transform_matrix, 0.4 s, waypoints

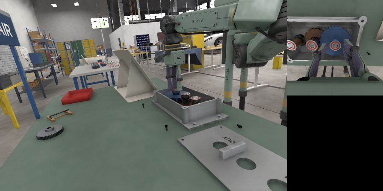R 538 -183 952, 0 0 -100, -37 -93 0, 50. Base. Camera 1068 248 1139, -60 -74 -30, -75 65 -12
matrix: 0.929 -0.370 0.000 0.538 -0.370 -0.929 -0.001 -0.183 0.001 0.001 -1.000 0.952; gripper: 0.050
base: 0.000 0.000 0.000

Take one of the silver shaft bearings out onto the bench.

matrix: 0.929 -0.370 0.001 0.538 -0.370 -0.929 -0.002 -0.183 0.002 0.002 -1.000 0.940
